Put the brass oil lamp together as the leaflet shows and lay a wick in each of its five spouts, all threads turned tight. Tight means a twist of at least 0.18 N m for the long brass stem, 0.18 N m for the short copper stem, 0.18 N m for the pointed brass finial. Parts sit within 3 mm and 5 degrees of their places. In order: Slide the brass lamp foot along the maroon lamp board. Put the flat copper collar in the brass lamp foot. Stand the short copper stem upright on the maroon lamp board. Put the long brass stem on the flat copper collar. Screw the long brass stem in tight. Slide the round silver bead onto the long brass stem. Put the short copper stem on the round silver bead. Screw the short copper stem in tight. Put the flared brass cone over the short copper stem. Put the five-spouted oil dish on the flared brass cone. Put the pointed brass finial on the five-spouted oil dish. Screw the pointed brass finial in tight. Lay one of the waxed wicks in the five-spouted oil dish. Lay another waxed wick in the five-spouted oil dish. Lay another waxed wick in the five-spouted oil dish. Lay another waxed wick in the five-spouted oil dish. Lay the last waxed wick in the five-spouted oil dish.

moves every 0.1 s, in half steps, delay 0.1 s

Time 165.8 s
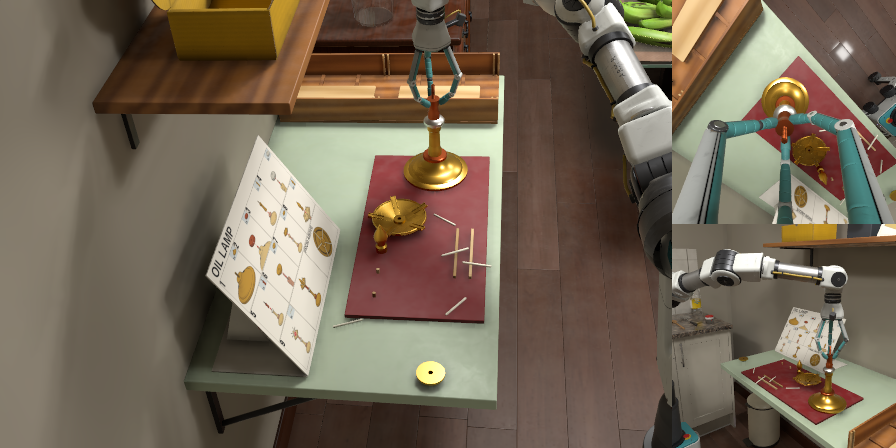C541 R527776668500600501496501400021t500484697i518504698m489511698e594694604

R511496491i450488476m533467478
Ri449490476m532466478
hold
Rt500524491i462486483m528478485
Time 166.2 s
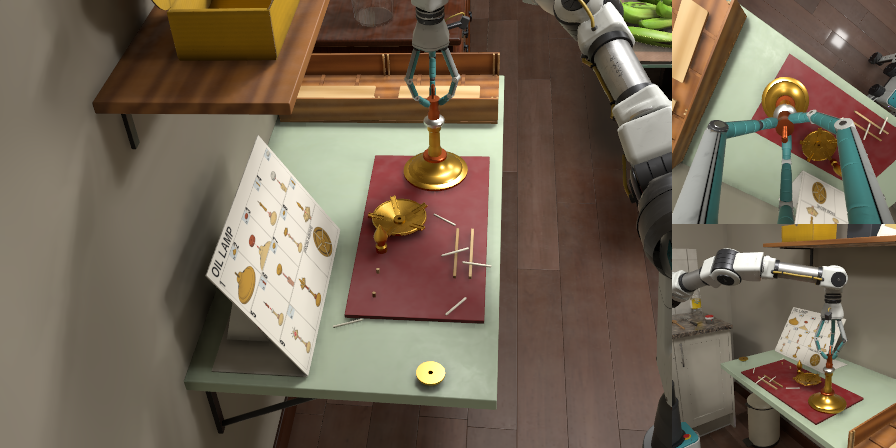C541 R527776668500600501489501401021t500484697i518504698m490511698e594694604

Rt500508497i486497496m509491496
Rt500499500i501500500m500501500
Rt500499500i501501500m499501500
Rt500499500i502502500m499501500
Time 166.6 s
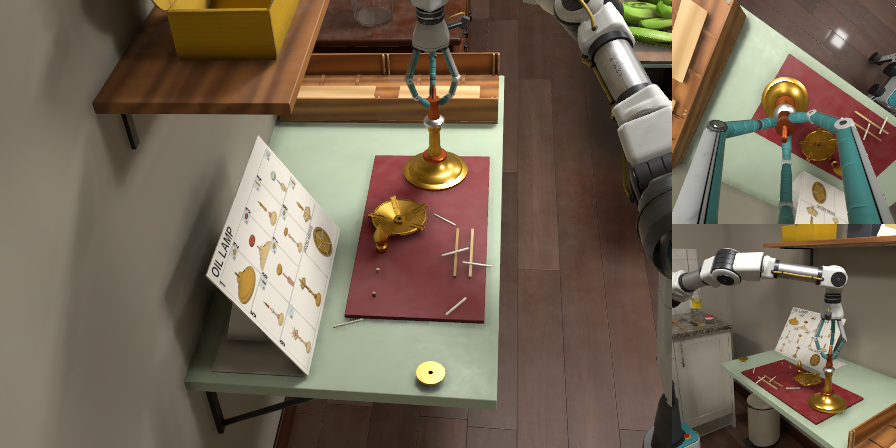C541 R527776668500600501488501401024t500481698i519503698m488512698e594694604

Rt500499500i502502500m500500499
Rt500496500i504504501m495502500
Rt500493501i503506501m492502500
Rt500492501i502506501m491501501
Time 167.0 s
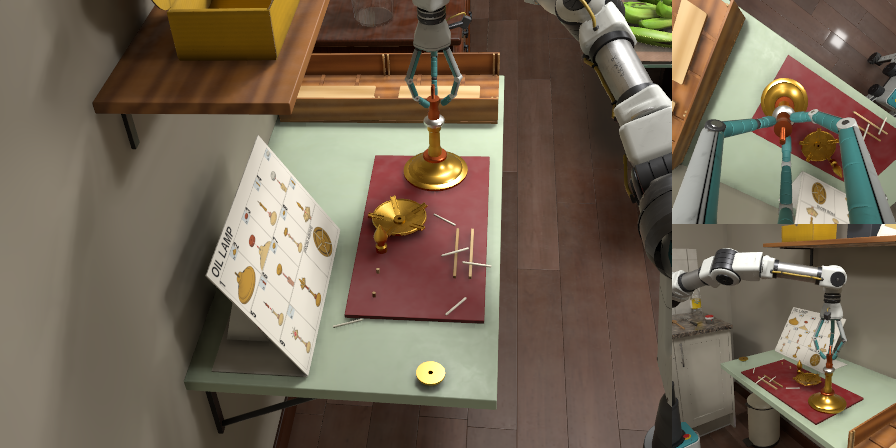C541 R528776667500600501488501401032t500478698i522506698m484514698e594694604

Rt500497502i501505501
Rt500500501m498499501
Ri500502500
hold
